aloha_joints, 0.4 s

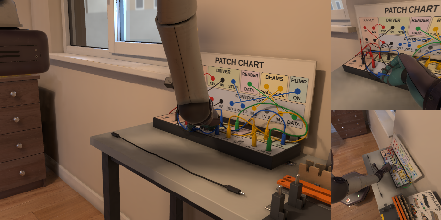R joints 58 86 32 89 -98 -34 52, 567 -75 50, 21 64 -74, 96 0 28, 0, tips 16 37 125, 16 58 127, 6 44 66, -10 42 58, -21 41 53. Torso joints 778. Base. Camera -98 -701 332, 64 73 -25, 75 -66 1
[1.014, 1.504, 0.560, 1.556, -1.716, -0.588, 0.915, 0.00, 0.016, 0.037, 0.125, 0.016, 0.058, 0.127, 0.006, 0.044, 0.066, -0.010, 0.042, 0.058, -0.021, 0.041, 0.053, 0.778, 0.000, 0.000, 0.000]

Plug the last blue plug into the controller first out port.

[1.005, 1.522, 0.552, 1.537, -1.719, -0.593, 0.915, 0.00, 0.015, 0.045, 0.123, 0.016, 0.049, 0.125, 0.006, 0.044, 0.069, -0.010, 0.041, 0.061, -0.021, 0.040, 0.055, 0.778, 0.000, 0.000, 0.000]
